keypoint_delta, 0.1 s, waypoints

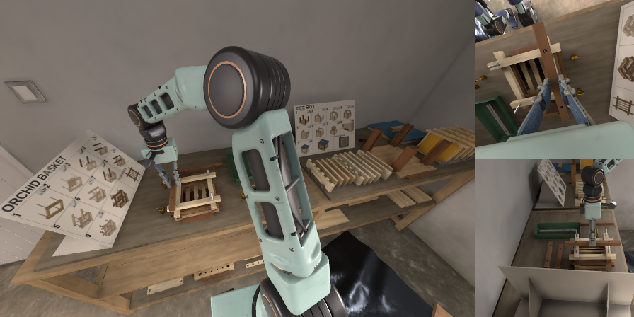R -255 468 419, 0 100 0, -97 0 -25, 19. Base. Camera 630, 0 64 77, 100 0 0

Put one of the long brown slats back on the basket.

R500504500482500495518500505 B500500500
